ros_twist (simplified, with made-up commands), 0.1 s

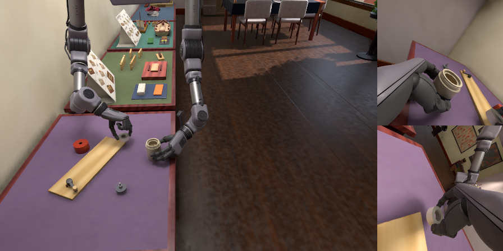R 266 -153 63, 36 10 -93, -10 99 7, 24, tips 14 17 124, 22 69 126, 5 44 67, -11 40 59, -27 38 54. L 374 -34 40, -16 -91 -37, -98 18 0, 56, tips 15 -12 124, 24 -83 125, 5 -84 125, -11 -40 60, -27 -38 55. Base. Camera 1152 -79 706, -79 20 -58, 24 97 -1

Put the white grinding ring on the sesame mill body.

right_twist: {linear: {x: 0.133, y: 0.147, z: 0.125}, angular: {x: -0.01, y: 0.00, z: 0.23}}
right_gripper: {position: 0.009}
right_thumb: {thumb_x: 0.000, thumb_y: 0.000, thumb_z: 0.000}
right_index: {index_x: 0.000, index_y: 0.000, index_z: 0.000}
right_middle: {middle_x: 0.000, middle_y: 0.000, middle_z: 0.000}
right_ring: {ring_x: 0.000, ring_y: 0.000, ring_z: 0.000}
right_little: {little_x: 0.000, little_y: 0.000, little_z: 0.000}
left_twist: {linear: {x: 0.000, y: 0.000, z: 0.000}, angular: {x: 0.00, y: 0.00, z: 0.00}}
left_gripper: {position: 0.042}
left_thumb: {thumb_x: 0.000, thumb_y: 0.000, thumb_z: 0.000}
left_index: {index_x: 0.000, index_y: 0.000, index_z: 0.000}
left_middle: {middle_x: 0.000, middle_y: 0.000, middle_z: 0.000}
left_ring: {ring_x: 0.000, ring_y: -0.010, ring_z: -0.014}
left_little: {little_x: 0.000, little_y: 0.000, little_z: 0.000}
cmd_vel: {linear: {x: 0.000, y: 0.000}, angular: {z: 0.00}}
